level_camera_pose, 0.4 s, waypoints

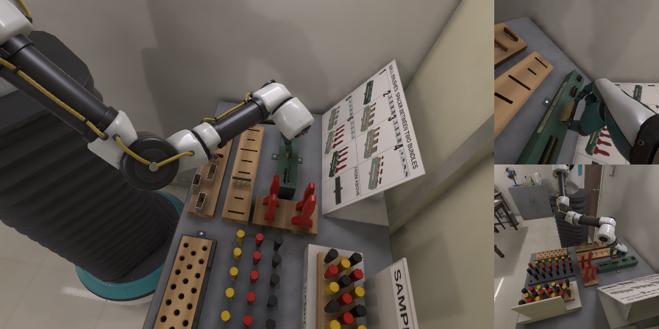R 146 620 530, 15 99 -2, 17 0 99, 25, tips 15 20 124, 16 74 125, 7 45 62, -10 42 56, -22 42 51. Base. Camera 704, 2 81 58, 100 -3 0
R537655383515599498517500599025t500500500i500500500m500500500r500500500l500500500 B500500500

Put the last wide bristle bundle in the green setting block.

R537665383514599498516500599010t502523494i502478494m500499501r501499501
